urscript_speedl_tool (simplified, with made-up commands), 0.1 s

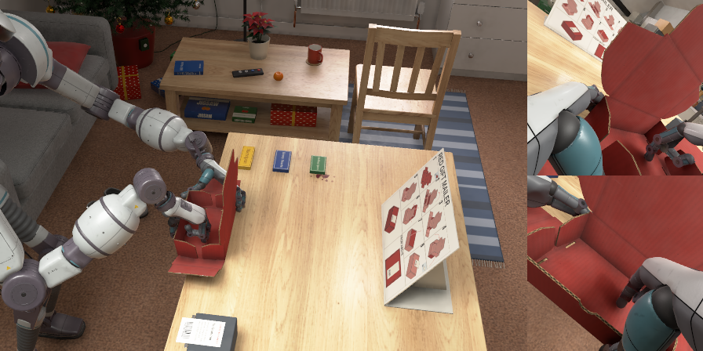R -206 1365 1317, -9 100 0, 100 9 4, 39, tips 22 20 153, 21 104 154, 8 54 91. L -148 1351 1462, -24 30 -92, -97 -1 25, 119, tips 22 35 139, 30 -151 139, 6 -150 141. Base. Camera 2161, 1 64 76, 100 -2 0

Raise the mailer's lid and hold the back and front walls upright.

right: speedl(in_tool([0.000, 0.000, 0.000, 0.00, 0.00, 0.00]), a=5)
right: rq_move(175)
right: set_thumb([0.000, 0.000, 0.000])
right: set_index([0.000, 0.000, 0.000])
right: set_middle([0.000, 0.000, 0.000])
left: speedl(in_tool([0.022, 0.000, 0.035, 0.35, 0.11, -0.10]), a=5)
left: rq_move(0)
left: set_thumb([0.000, 0.000, 0.000])
left: set_index([-0.005, 0.010, -0.002])
left: set_middle([0.000, 0.000, 0.000])
set_base([0.000, 0.000, 0.00])
